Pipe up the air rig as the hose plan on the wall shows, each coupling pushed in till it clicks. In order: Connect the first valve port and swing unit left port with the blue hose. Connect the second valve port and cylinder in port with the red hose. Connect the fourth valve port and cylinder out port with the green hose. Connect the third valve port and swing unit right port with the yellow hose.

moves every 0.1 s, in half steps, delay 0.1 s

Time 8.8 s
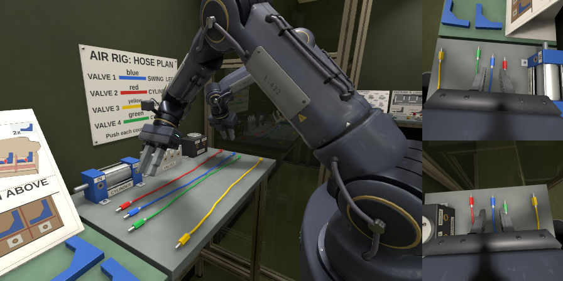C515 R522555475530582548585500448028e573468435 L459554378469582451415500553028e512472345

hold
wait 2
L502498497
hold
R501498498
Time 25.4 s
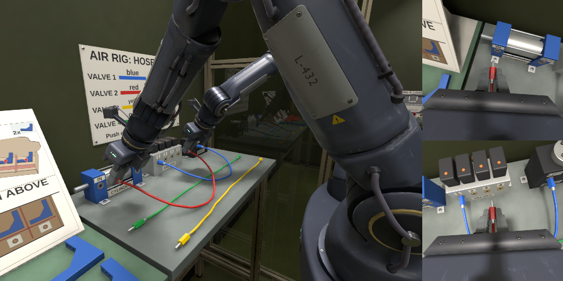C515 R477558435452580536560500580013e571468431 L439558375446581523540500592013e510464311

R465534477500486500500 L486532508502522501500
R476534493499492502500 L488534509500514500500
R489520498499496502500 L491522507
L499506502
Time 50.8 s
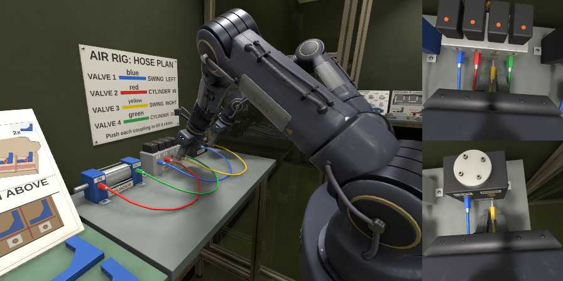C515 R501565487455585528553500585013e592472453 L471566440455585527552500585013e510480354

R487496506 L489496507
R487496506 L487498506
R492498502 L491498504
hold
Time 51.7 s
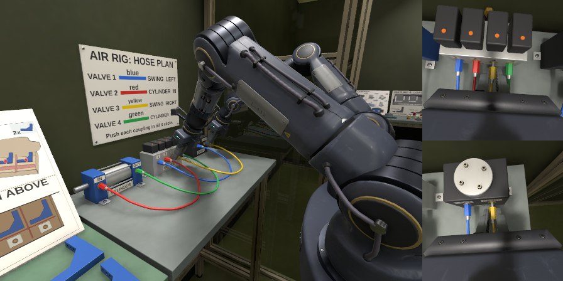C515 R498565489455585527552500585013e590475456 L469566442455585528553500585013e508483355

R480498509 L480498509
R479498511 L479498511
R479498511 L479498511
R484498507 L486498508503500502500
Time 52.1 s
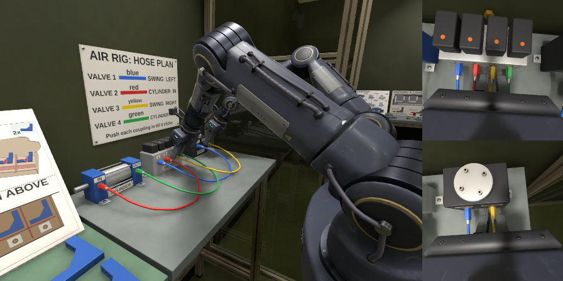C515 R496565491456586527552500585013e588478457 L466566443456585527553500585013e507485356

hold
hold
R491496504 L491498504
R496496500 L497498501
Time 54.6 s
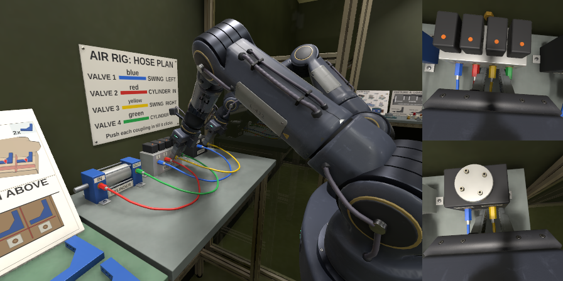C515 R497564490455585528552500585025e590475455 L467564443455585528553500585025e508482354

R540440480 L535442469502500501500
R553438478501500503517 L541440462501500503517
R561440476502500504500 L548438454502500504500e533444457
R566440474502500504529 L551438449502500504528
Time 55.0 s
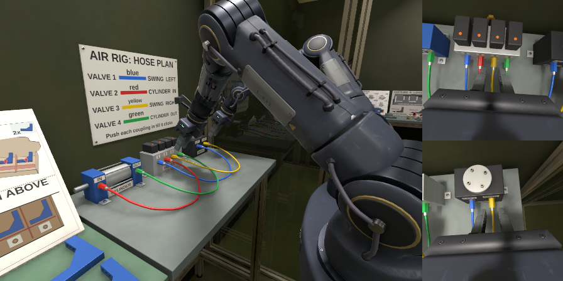C515 R505553487454584528552500585025e599468451 L474554437454584529553500585026e512474348

R566440474502502504500 L550442448502500504500
R557448478501502503509 L543450456501500503506
R543460482502500501500 L533460464
R526476488 L520476477500500500500
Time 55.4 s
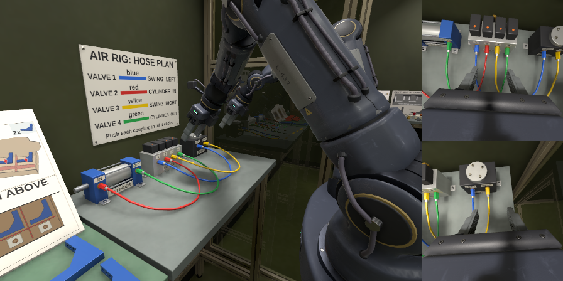C515 R519541482452582530553500585060e614459441 L485541427452582531553500585061e519463336

R513488494500500500500 L509490489
hold
hold
L501498498
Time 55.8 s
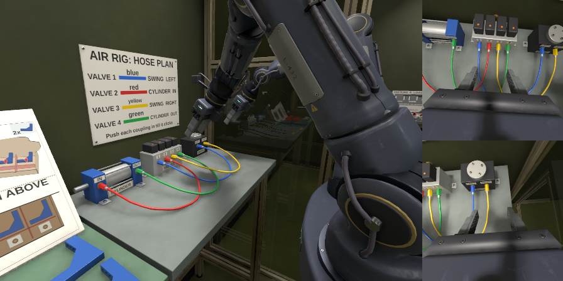C515 R522538480451582530553500585060e618457438 L487538424452582531553500585061e521460333

hold
hold
L500498500
hold
hold
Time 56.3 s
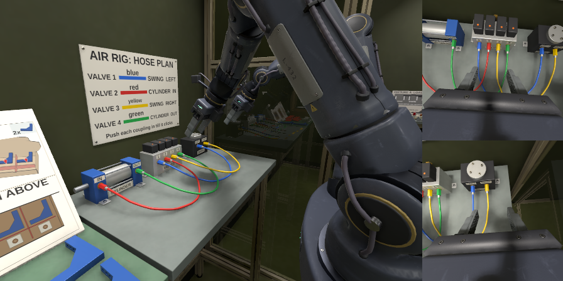C515 R522538480451582530553500585060e618457438 L487538424452582531553500585061e521461333

hold
hold
hold
hold
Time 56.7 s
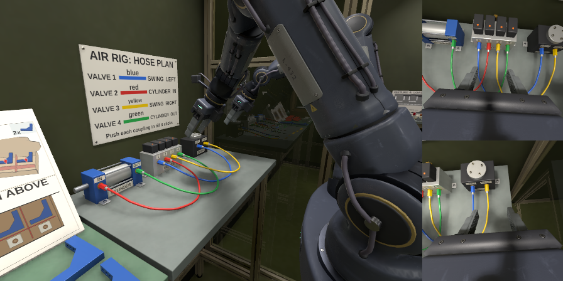C515 R522538480451582530553500585060e618457438 L487538424452582531553500585061e521461334

hold
hold
hold
hold
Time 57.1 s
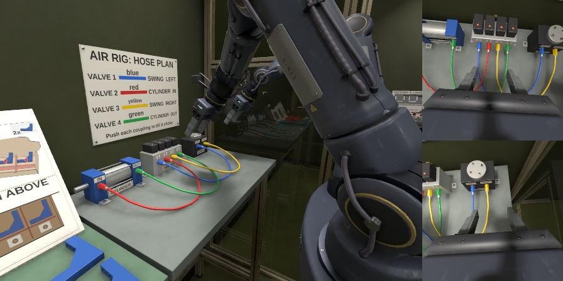C515 R522538480451582530553500585060e618457438 L487538424452582531553500585061e521461334

done
